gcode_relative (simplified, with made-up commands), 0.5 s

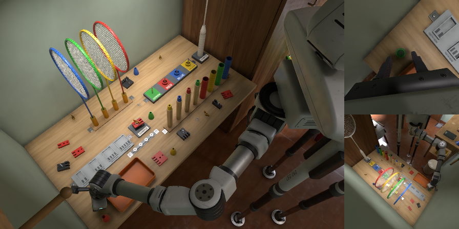R 881 211 57, 33 9 -94, 28 -96 0, 52. Base. Camera 574 429 1092, 0 -52 -85, -100 0 0

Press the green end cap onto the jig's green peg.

G91 G1 X1.9 Y1.4 Z-5.4
